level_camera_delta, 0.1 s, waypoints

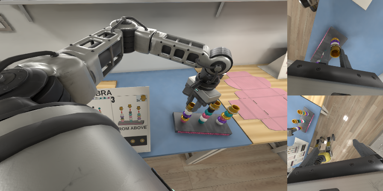R 437 -6 -76, 0 100 0, 72 0 -70, 110. L 207 357 264, 0 100 0, -32 0 95, 28. Base. Head 44 48. Camera 517, 0 74 67, 100 0 0

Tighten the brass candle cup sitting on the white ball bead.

L500500500500528500490 B500500500 E495498
